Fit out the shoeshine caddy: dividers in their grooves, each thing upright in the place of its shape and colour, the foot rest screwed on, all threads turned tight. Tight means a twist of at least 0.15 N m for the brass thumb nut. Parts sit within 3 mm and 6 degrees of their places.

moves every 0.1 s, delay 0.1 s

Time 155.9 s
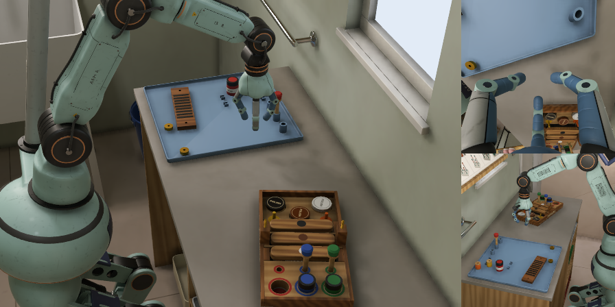C538 R516762637501600499585499448048t500468646i528516647m473516646e441664608

R490502552501499501500
R490502553
R490501553501499500500
R490501553
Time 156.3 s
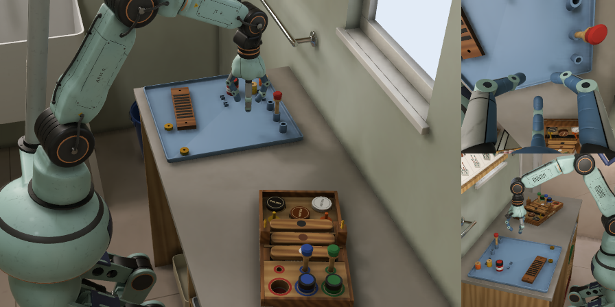C538 R511762661500600499586499449048t500468646i528516647m473516646e443668616

R490502553500499500500
R490502553
R490502553501499500500
R490503553
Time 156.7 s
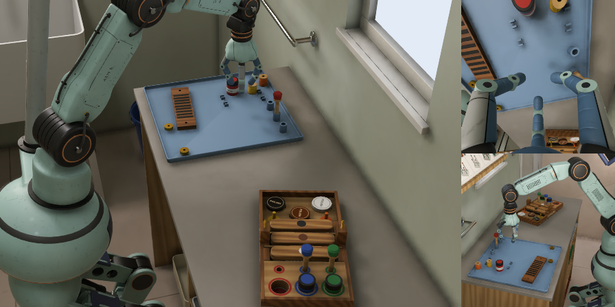C538 R506763684501600499587499451048t500468646i528516647m473516646e446674627

R490505552
R491510548
R493516540500499500500
R495519527
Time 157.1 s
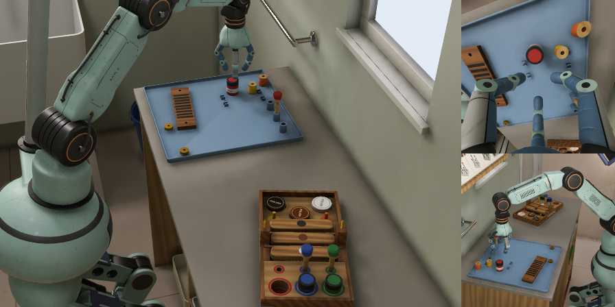C538 R502765707501600499587499451048t500468646i528516647m473516646e448683641

R498518513
R499512503
R500505500501500500500
R500501500
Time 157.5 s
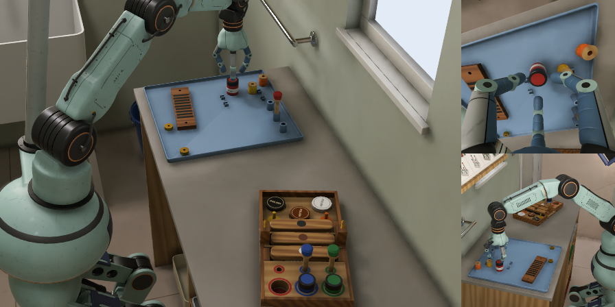C538 R500773714501600499588499452048t500468646i528516647m473516646e449690647

hold
hold
hold
R500505500
R500510500501499500500
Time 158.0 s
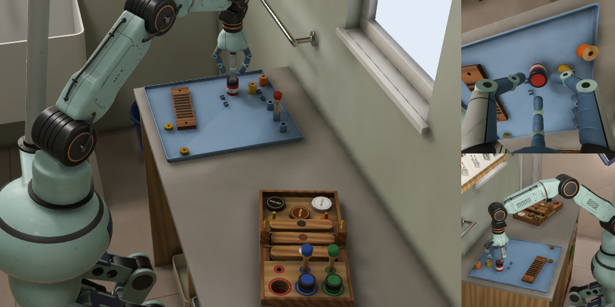C538 R500773714501600499588499452048t500468646i528516647m473516646e449689646

R500513500
R500512499
R500510500
R500506500
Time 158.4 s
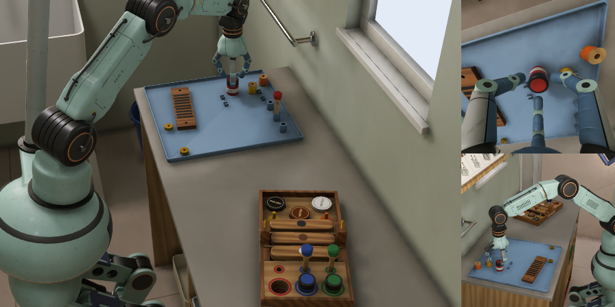C538 R500778714501600500588500453048t500468646i528516647m473516646e450690647

R500503500
hold
hold
hold
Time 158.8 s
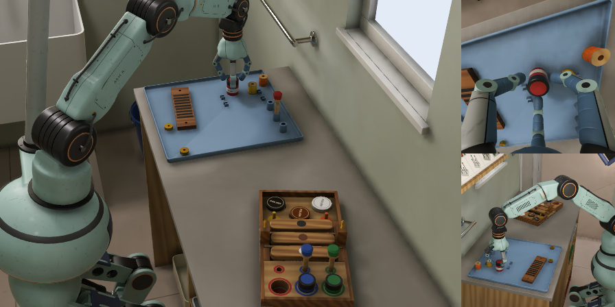C538 R500780714501600500588500453048t500468646i528516647m473516646e450691647

Rt500511501i490495500m509494501
Rt500502500i496498499m502498500
Rt500506498i491495497m508495497
Rt500505500i496497500m505497500
Rt500506499i495497499m506497499
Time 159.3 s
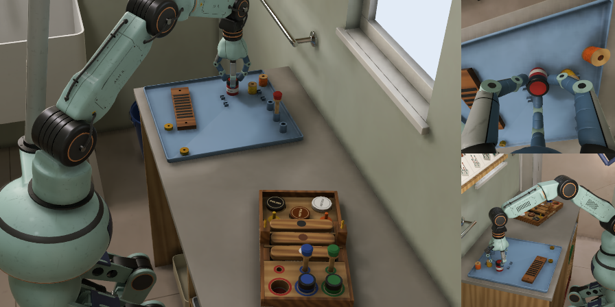C538 R500780714501600500588500453037t500473646i522513646m477513646e450691647

Rt500508498i490495497m510495497
Rt500511495i486492493m515492493
hold
R500496500t500510496m514492493
R500488500
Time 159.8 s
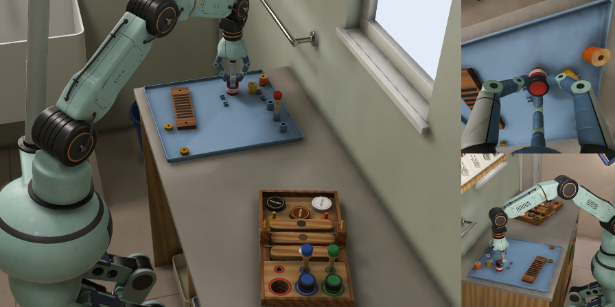C538 R500779714501600500588500453032t500476646i521512646m479512646e450691647

R501478494
R502468484500501500500
R504467471
R505473459
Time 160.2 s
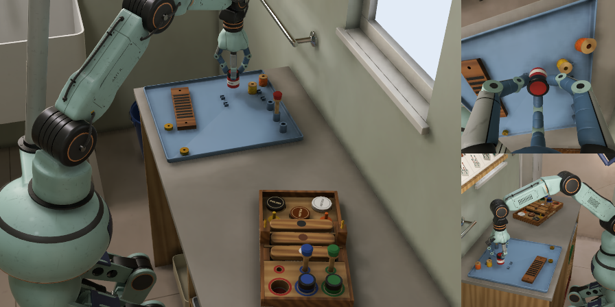C538 R501769709501600501588499452032t500476646i521512646m479512646e448686643

R506481452
R506487448
R506492446
R506495446499501501500i486494494
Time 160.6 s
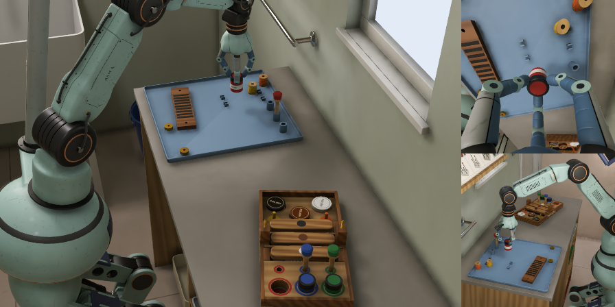C538 R504761688501600501588500452032t500476646i521512646m479512646e445674630

R507496447
R507496446499501500500
R506496446
R506496447499501500500
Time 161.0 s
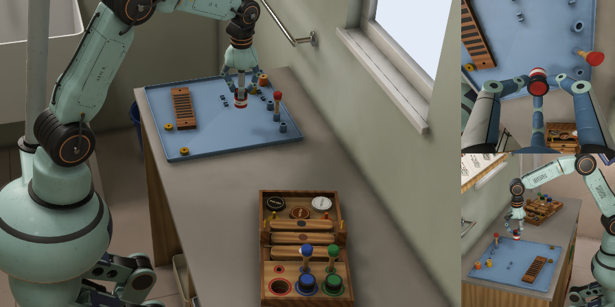C538 R507760664501600501587500451032t500476646i520512646m479512646e441667617

R507495447
R507495447499501500500
R506496447
R507497447499501500500
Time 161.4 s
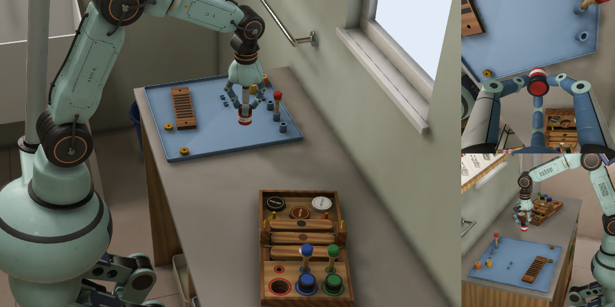C538 R510758641500600501586500450032t500476646i520512646m479512646e436662608

R507496447
R507496447
R507496446499501500500
R507496446
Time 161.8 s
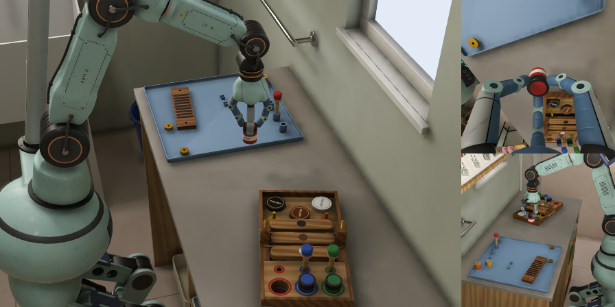C538 R513756617500600501586500449032t500476646i520512646m479512646e433660602

R507496447499501500500
R507496447
R507496448m514493494
R507496447499501500500
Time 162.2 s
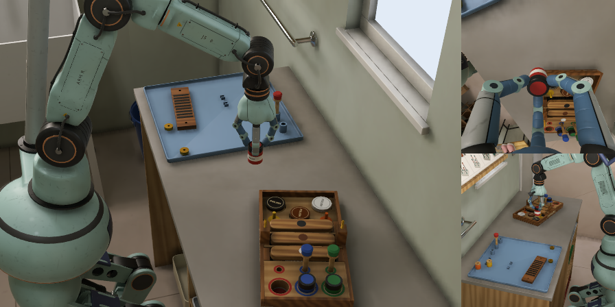C538 R516755593500600501585500448032t500476646i520512646m478512646e434660597

R508496446
R508496446499501500500
R507496446
R507496447499501500500
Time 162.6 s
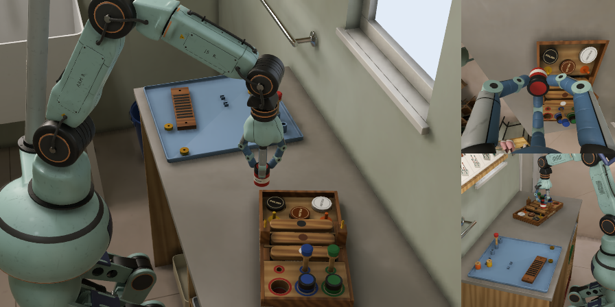C538 R519753569500600500585500447032t500476646i520512646m479512646e438662592

R507496447
R507497447m515494494
R507498447499501500500
R507499446
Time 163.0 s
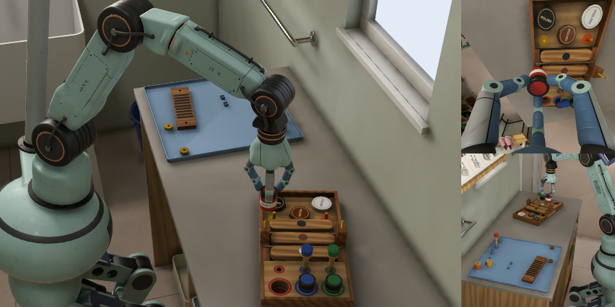C538 R522751546500600500584501446032t500476646i521512646m479513646e445666583

R507503446
R507507447
R507514449
R507522453499501500500
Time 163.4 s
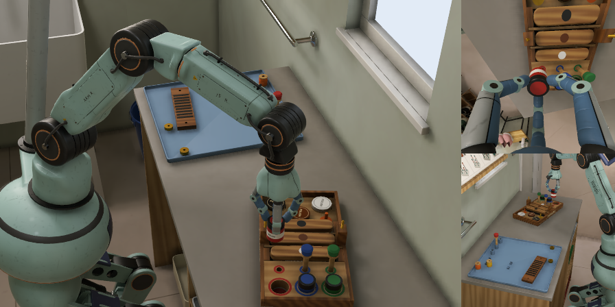C538 R525753522499600500584501445032t500476646i521512646m479513646e452673571

R505529462
R503534475
R502531487
R501523495
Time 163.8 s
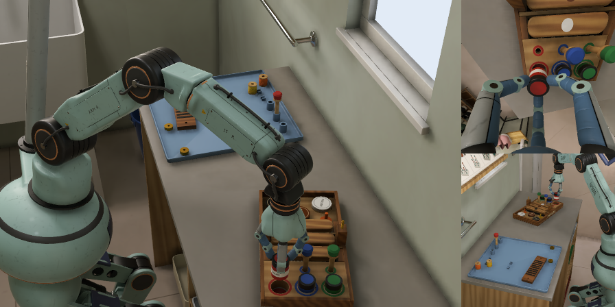C538 R527766508499600500583501445032t500476646i521512646m479513646e459683560

R500513499
R500505501
hold
hold
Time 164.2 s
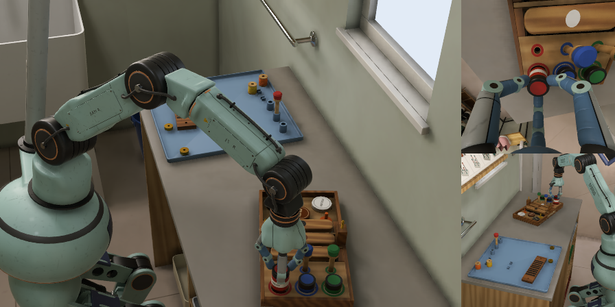C538 R527771507499600500583500445032t500476646i521512646m479513646e460686559

R500500500
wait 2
R500501500
R500502500500500499500
R500502500
R500502499
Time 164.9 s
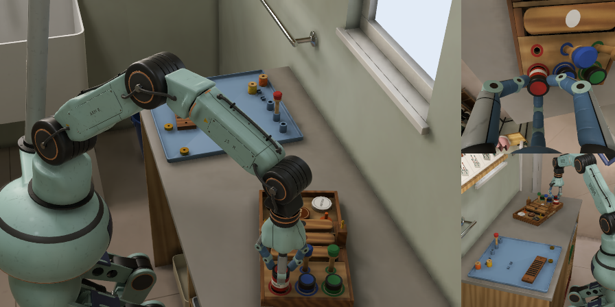C538 R527772507500600500583500445032t500476646i521512646m479513646e460685559

R500503499
R500503500
R500504500t500509497i485494494m515493493
R500505500
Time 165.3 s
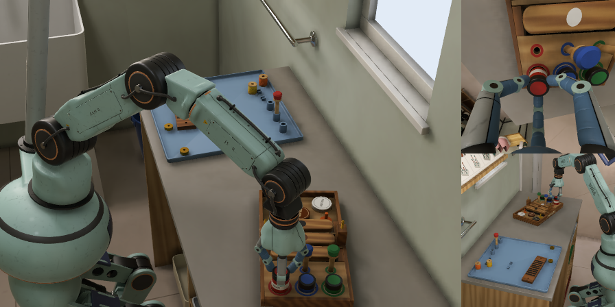C538 R527773507500600500583500445032t500476646i521512646m479513646e460686558

R500505500
R500505500
R500505500
R500505500
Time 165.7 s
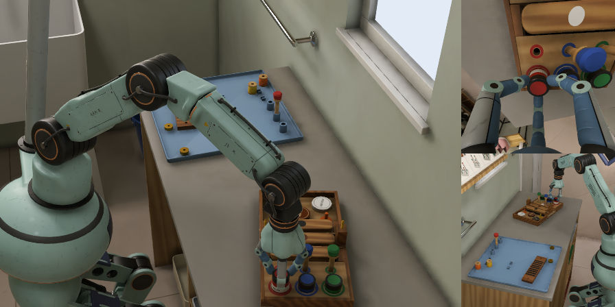C538 R527776507500600500583500445032t500476646i520513646m479513646e461686558

R500505500
R500505500
R499505500
R499505500
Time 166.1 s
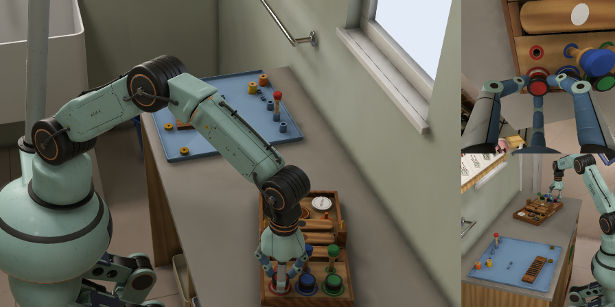C538 R527778507500600500583500445032t500476646i520513646m479513646e461687558

R500504500
hold
hold
R500500500
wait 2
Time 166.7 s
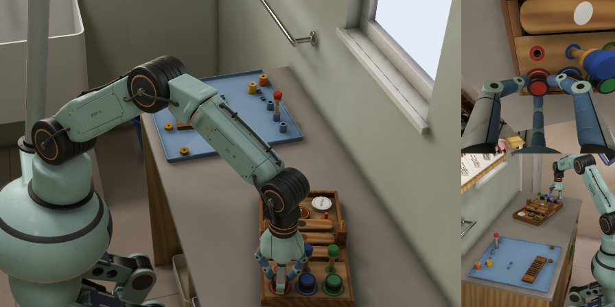C538 R527779507500600500583500445033t500476646i520513646m478513646e462687558

hold
Rt500505498i491496496m509496496
Rt500501500i498499500m502499500
Rt500498500i501501500m499501500
Rt500496500i503502500m497502500
Rt500496500i503502500m497502500
hold
Rt500498500i502501500
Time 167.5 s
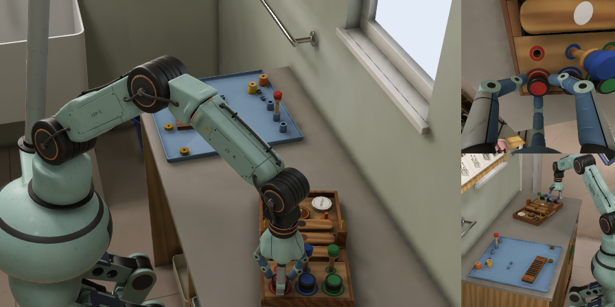C538 R527779507500600500583500445041t500472646i524515647m475515647e462687558

Ri502500500m499500500
R500497500t500499500
R500489500t500499500
R499478503
R495467512500498500500
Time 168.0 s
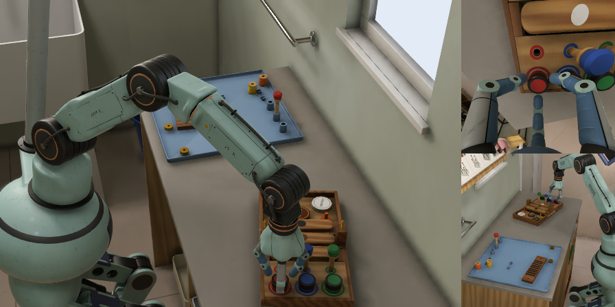C538 R527776507500600500583500445043t500470646i526515647m474515647e461687558

R489465523500496500500
R482471535501495500500
R478482543501495501500
R477491547500494501500
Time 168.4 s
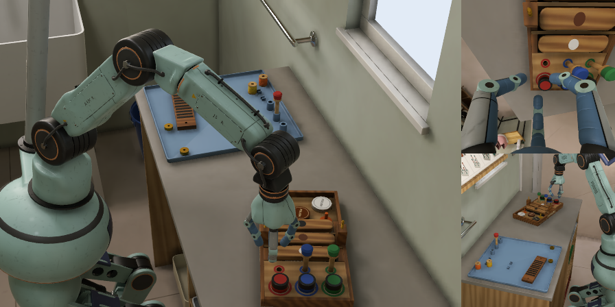C538 R521763519501600500586499450044t500470646i526515647m474515647e454676566

R476497548500494500500
R475501549501494500500
R475502549501493501500
R476503549501493501500
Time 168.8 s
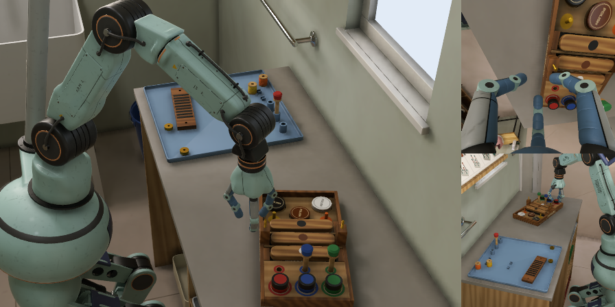C538 R510762540501600500591499458044t500470646i526515647m474515647e443665580

R476503549501493501500
R476503548500493501500
R476503547500492500500
R476503547501492500500
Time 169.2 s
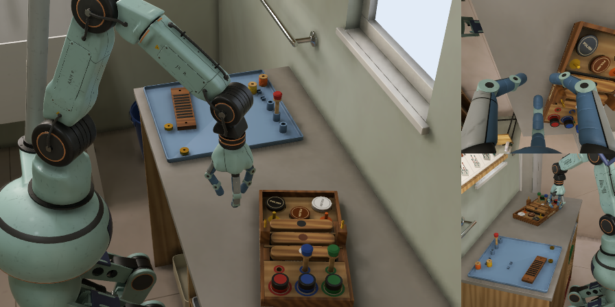C538 R500763561501600499595499468044t500470646i526515647m474515647e431658591

R476502547501492501500
R476503548501492501500
R477503548501492501500
R476503548501492501500
